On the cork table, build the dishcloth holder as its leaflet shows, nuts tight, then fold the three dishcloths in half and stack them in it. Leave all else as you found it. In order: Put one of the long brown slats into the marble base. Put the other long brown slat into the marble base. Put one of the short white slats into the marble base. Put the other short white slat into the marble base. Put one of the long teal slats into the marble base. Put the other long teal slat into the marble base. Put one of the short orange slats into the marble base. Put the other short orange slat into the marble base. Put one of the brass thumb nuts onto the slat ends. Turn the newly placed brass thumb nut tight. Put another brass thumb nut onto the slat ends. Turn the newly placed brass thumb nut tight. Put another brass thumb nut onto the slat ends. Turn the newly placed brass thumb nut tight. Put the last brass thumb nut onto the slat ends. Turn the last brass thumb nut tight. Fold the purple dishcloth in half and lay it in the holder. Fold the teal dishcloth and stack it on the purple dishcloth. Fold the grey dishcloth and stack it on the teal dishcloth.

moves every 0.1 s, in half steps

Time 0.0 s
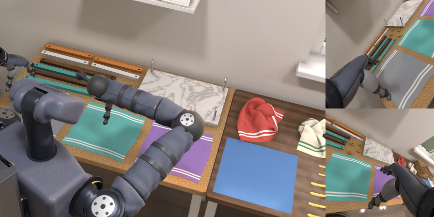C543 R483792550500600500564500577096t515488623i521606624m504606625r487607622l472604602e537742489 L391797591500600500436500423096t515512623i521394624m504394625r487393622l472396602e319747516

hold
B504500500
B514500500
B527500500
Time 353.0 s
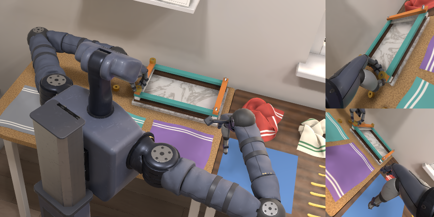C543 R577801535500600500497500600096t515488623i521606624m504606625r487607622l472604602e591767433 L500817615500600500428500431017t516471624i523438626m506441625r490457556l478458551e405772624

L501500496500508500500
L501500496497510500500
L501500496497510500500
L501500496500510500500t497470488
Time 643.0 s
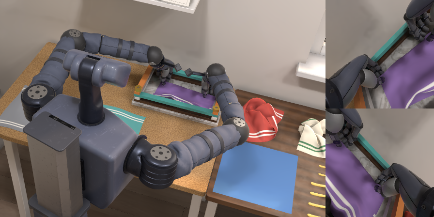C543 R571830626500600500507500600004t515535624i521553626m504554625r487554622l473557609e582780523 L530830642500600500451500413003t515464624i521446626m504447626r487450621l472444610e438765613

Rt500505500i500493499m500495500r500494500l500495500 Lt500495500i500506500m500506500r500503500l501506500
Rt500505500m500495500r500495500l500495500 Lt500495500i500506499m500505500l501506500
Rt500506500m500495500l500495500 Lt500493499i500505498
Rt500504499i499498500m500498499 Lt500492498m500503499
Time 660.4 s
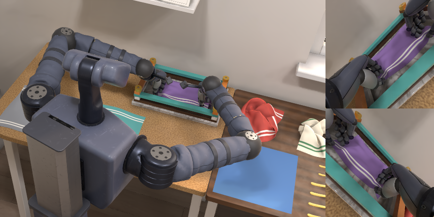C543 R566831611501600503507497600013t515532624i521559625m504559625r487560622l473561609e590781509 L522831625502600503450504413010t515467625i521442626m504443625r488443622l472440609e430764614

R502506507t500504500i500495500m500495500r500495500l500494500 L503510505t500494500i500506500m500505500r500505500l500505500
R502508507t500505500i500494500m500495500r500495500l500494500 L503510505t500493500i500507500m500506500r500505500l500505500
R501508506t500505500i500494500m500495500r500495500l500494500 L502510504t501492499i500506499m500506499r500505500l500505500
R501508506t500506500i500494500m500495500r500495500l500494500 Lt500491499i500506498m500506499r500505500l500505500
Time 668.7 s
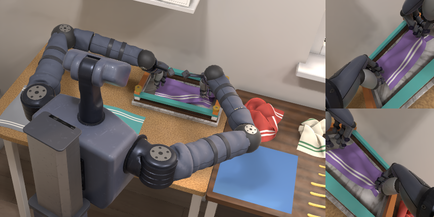C543 R567821615501600503507497600000t514538625i521550626m503550625r487547622l473549610e589776512 L523823627501600503450503413019t513471624i523437628m503438626r487436622l472436610e430761614

L501508493502500501500i499482499m501484499r500490499l500487500
L499510492i499491498r500492499l501491499
L500512490t501502500
L500512490
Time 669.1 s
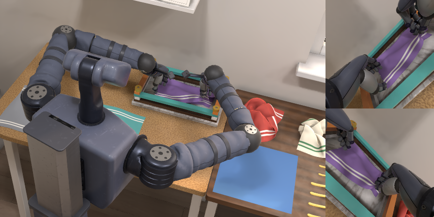C543 R567821615501600503507497600000t514538625i521550626m503550625r487547622l473549610e589776512 L523825625501600504450504413043t514483624i522424626m504426625r487425621l472424609e431762614

L501510493m500499500e506500499
L501512496t500499500i500501500l500499500e503500500
L501512496t501499501i499501500e503504500
L500514497e503504500
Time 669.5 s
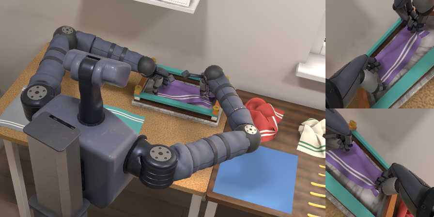C543 R567821615501600503507497600000t514538625i521550626m503550625r487547622l473549610e589776512 L523828624501600504450504413042t515482624i521425626m504425625r487424621l472423609e432763614

L500512500
L499510502
L500508500
L500504500
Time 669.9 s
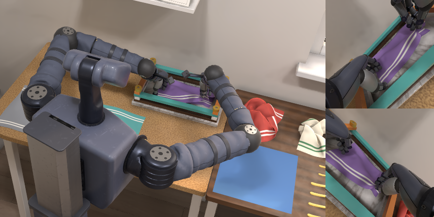C543 R567821615501600503507497600000t514538625i521550626m503550625r487547622l473549610e589776512 L523830624501600503450503413042t515482625i521425626m504425625r487424621l472423609e432763614

L500502500
hold
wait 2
L500502500
L500504500
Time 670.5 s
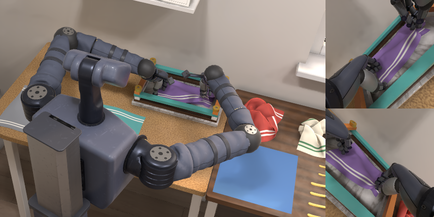C543 R567821615501600503507497600000t514538625i521550626m503550625r487547622l473549610e589776512 L523830624501600504450503413042t515482625i521425626m504425625r487424621l472423609e432764614

hold
L500502500
L500504500
hold
L500506500t500499499
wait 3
Lt500496500i500505499m500504500r500504500l500504500
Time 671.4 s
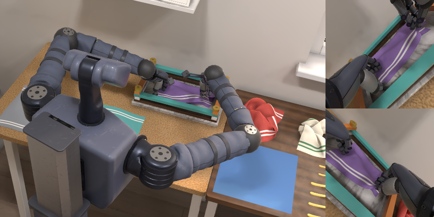C543 R567821615501600503507497600000t514538625i521550626m503550625r487547622l473549610e589776512 L523831625501600504450504413041t515481624i521425626m504425625r487424621l472423609e432764614

Li500506499m500505500r500505500
L500506503i500506500l500505500
L503506505t500497500i500504500m500504500r500505500l500505500
L503506505i500504500m500504500r500505500l500505500
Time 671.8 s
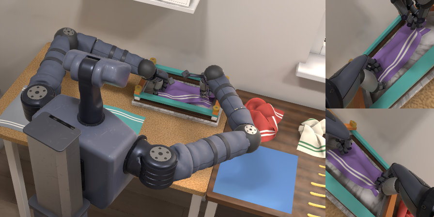C543 R567821615501600503507497600000t514538625i521550626m503550625r487547622l473549610e589776512 L524831625501600504450504413032t514478624i521431625m504431625r487430621l472428609e432764614

L502506504t501497500i500505500m500504500r500505500l500505500
L502506504t501496500m500504500r500505500l500505500
L503508505i500504500m500504500r500505500l500505500
L503508505t500496500i500505500m500504500r500505500l500505500
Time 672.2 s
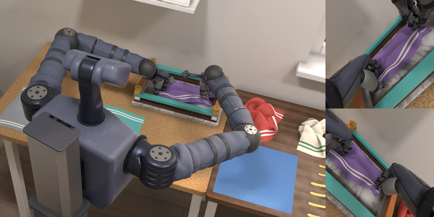C543 R567821615501600503507497600000t514538625i521550626m503550625r487547622l473549610e589776512 L524831626501600504450504413024t515475624i521437625m504436625r487436622l472434609e433765614

L502508504i500504500m500504500r500505500l500506500
L502508504t500496500i500504500m500504500r500505500l500506500
L502508504t500496500i500505500r500505500l500506500
L502508504t501496500m500504500r500505500l501506500
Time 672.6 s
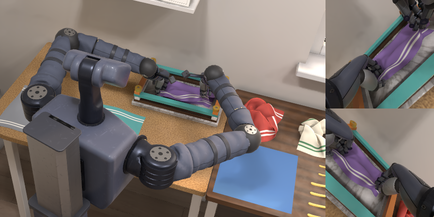C543 R567821615501600503507497600000t514538625i521550626m503550625r487547622l473549610e589776512 L525831627501600504450504413016t514472624i521442625m504441625r487442622l472441609e433765614

L502508504t501495500i500504500m500503501r500505500l501506500
L502508504t500495500i500505500m500503501r500505500l500506500
Li500504500m500504500r500505500l500506500
L500508500t500495500i500504500m500504500r500506500
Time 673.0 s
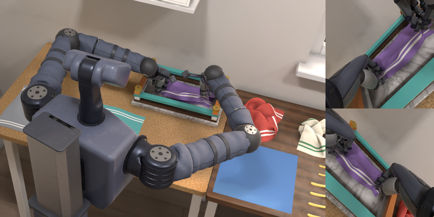C543 R567821615501600503507497600000t514538625i521550626m503550625r487547622l473549610e589776512 L525831628501600504450504413006t515468624i521447625m504445625r487448622l472449610e433765614

Lt500495500i500505499m500504500
Lt500494500i500505499m500504500
Lt500493500m500505500
Lt500495499i500501500m500501500
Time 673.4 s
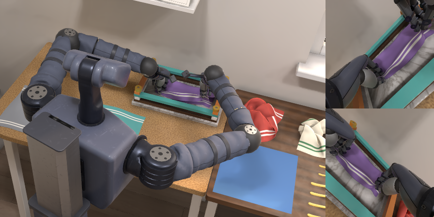C543 R567821615501600503507497600000t514538625i521550626m503550625r487547622l473549610e589776512 L525831628501600504450504413002t515466625i521450625m504448626r487453622l472451609e434765614

Lt501484495i499506498m500504498
L498510499t503473490i499513495m500508497
Lt504467485i498517492m501510495
Lt504468486i498516493m501509496
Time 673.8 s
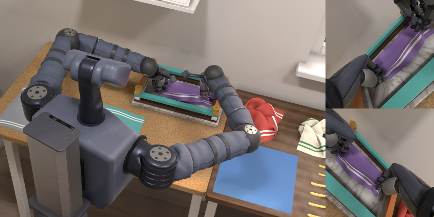C543 R567821615501600503507497600000t514538625i521550626m503550625r487547622l473549610e589776512 L525831628501600504450504413000t515464625i523452625m504450625r487453622l472451609e434765614

Lt503467486m501509496
hold
hold
L500502500
L500504500i498517492
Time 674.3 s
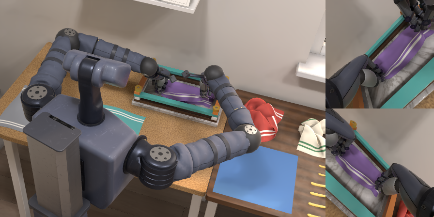C543 R567821615501600503507497600000t514538625i521550626m503550625r487547622l473549610e589776512 L525830628501600504450504413000t515464625i521451625m504450626r487453622l472451609e434765614

L500502500
L498498499t504467485i498517492
L497494500
L497488500
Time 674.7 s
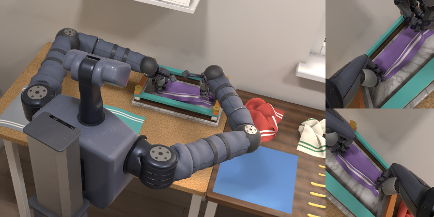C543 R567821615501600503507497600000t514538625i521550626m503550625r487547622l473549610e589776512 L525830628501600504450503413000t515463625i521450625m504450626r487453622l472451609e433764614

L497484500
L497480500
L497478500
L496478502
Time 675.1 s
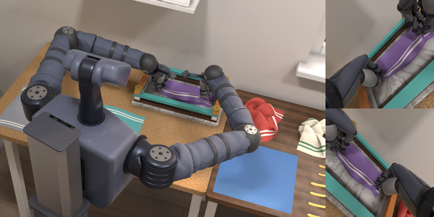C543 R567821615501600503507497600000t514538625i521550626m503550625r487547622l473549610e589776512 L525826628501600504450504413000t515463625i521450625m504450626r487453622l472451609e432763614

L496480502
L496482502
L497484500
L497488500
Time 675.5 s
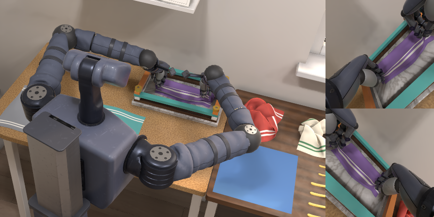C543 R567821615501600503507497600000t514538625i521550626m503550625r487547622l473549610e589776512 L524822629501600504450504413000t515463625i521450625m504450626r487453622l472451609e431761614

hold
hold
hold
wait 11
R500496500 L500494500
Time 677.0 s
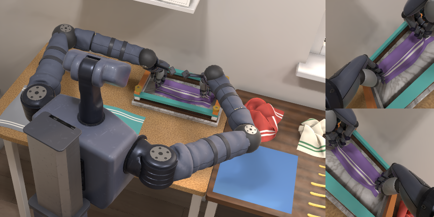C543 R567821615501600503507497600000t514538625i521550626m503550625r487547622l473549610e589776512 L524821629501600503450503413000t515463625i521450625m504450626r487453622l472451609e431761614

R502490501 L499488502
R500482503 L499482502498498499500
R500476503499500502500 L499476504497498500500e498486499
R502470504497502500500 L499470504e500478497
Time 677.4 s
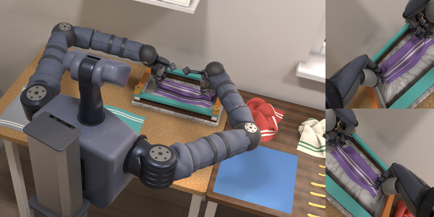C543 R567817616501600502507498600000t514538625i521550626m503550625r487547622l473549610e589775513 L524817629501600502451502413000t515463625i521450626m504450626r487453622l472451609e430759614

R503466505497502500500 L499468504497498500500
R503466505497502500500 L499468504497498500500
R503466502 L499466504497498500500
R502468501 L497466500
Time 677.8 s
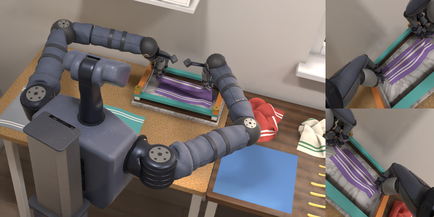C543 R568810616500600501508499600000t514538625i521550626m503550625r487547622l473549610e588771515 L523810630501600500452501412000t515463625i521450626m504450626r487453622l472451609e430755613

R501466498499500502500 L497466498
R499466494 L495466496
R499468492 L497468495
R499468492 L495468493
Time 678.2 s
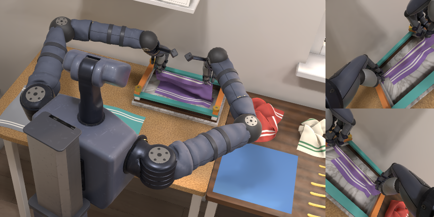C543 R568802615500600500508500600000t514538625i521550626m503550625r487547622l473549610e588768515 L523803629501600500452501412000t515463625i521450626m504450626r487453622l472451609e429752613

R499468492 L496468492
R499468492 L495468493e497476495
R499466492 L495468493e497478495
R500466490 L495466493
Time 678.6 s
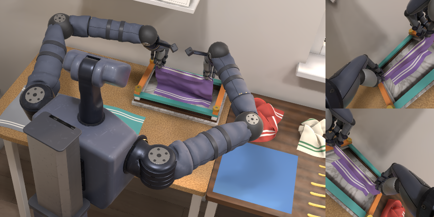C543 R567795614500600500508500600000t514538625i521550626m503550625r487547622l473549610e588764514 L522795627501600500452501412000t515463625i521450626m504450626r487453622l472451609e429748612

R500468490 L495468493
R499468492 L495468493
R499468492 L495466493
R502468491 L495466493
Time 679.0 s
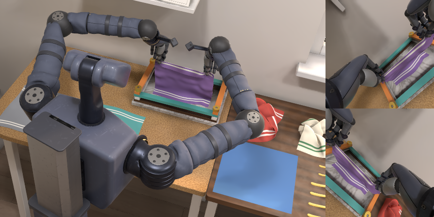C543 R566788612500600500508500600000t514538625i521550626m503550625r487547622l473549610e589761514 L521788626501600500452501412000t515463625i521450626m504450626r487453622l472451609e428745611

R502468491 L495468493
R500468490 L496468492
R499466492 L496468492
R501466493 L495466493
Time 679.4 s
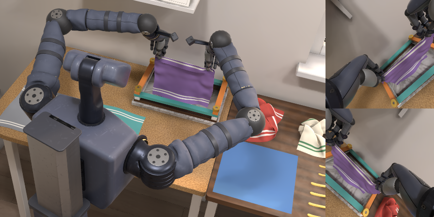C543 R566781610500600500508500600000t514538625i521550626m503550625r487547622l473549610e588758513 L521781624501600500452501412000t515463625i521450626m504450626r487453622l472451609e428742610

R501468493 L495466493e498478493
R501472493 L495470493
R502476491 L497476495
R502482494 L497482498
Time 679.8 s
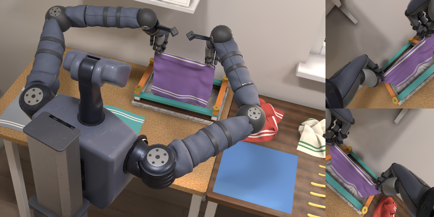C543 R566775609499600500508500600000t514538625i521550626m503550625r487547622l473549610e588755513 L520775622501600500452501412000t515463625i521450626m504450626r487453622l472451609e428738609

R502486497 L498486499
hold
L497498500
hold
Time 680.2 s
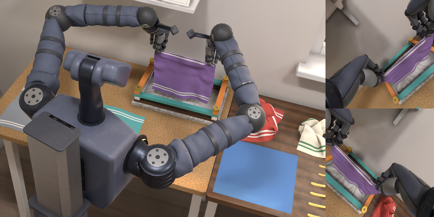C543 R566774609499600500508500600000t514538625i521550626m503550625r487547622l473549610e588754513 L520774622501600500452501412000t515463625i521450626m504450626r487453622l472451609e428738608

hold
hold
hold
hold
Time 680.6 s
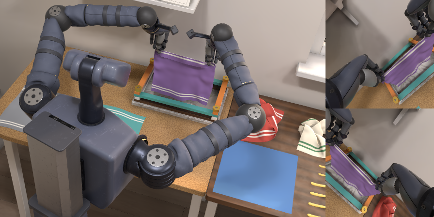C543 R565774609499600500508500600000t514538625i521550626m503550625r487547622l473549610e588754513 L520774622501600500452501412000t515463625i521450626m504450626r487453622l472451609e428738608

hold
hold
hold
hold
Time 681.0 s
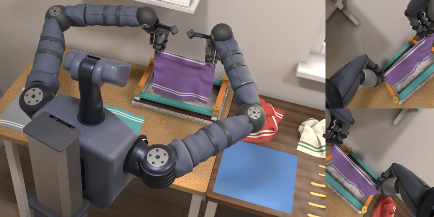C543 R565774609499600500508500600000t514538625i521550626m503550625r487547622l473549610e588754513 L520774622501600500452501412000t515463625i521450626m504450626r487453622l472451609e428738608

hold
hold
hold
hold
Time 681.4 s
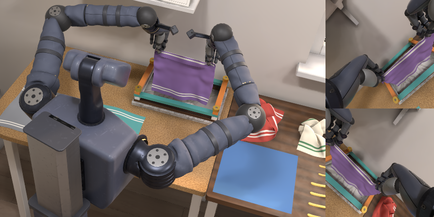C543 R565774609499600500508500600000t514538625i521550626m503550625r487547622l473549610e588754513 L520774622501600500452501412000t515463625i521450626m504450626r487453622l472451609e428738608

hold
hold
hold
hold
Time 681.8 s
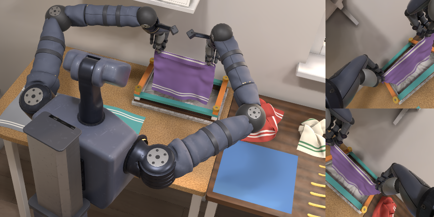C543 R565774609499600500508500600000t514538625i521550626m503550625r487547622l473549610e588754513 L520774622501600500452501412000t515463625i521450626m504450626r487453622l472451609e428738608

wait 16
R501502496 L497504498
R499506489 L498506493
R497508485 L496510489
R497512482 L495514483
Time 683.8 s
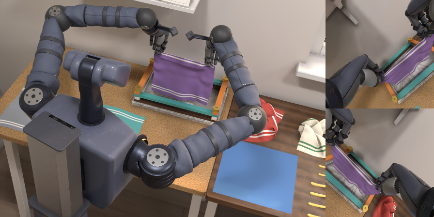C543 R565774607500600500508500600000t514538625i521550626m503550625r487547622l473549610e589754511 L520775621501600500452501412000t515463625i521450626m504450626r487453622l472451609e427738609

R495516483 L495520483
R496520489 L496524489
R500524500 L500526500
R503528510 L503526510
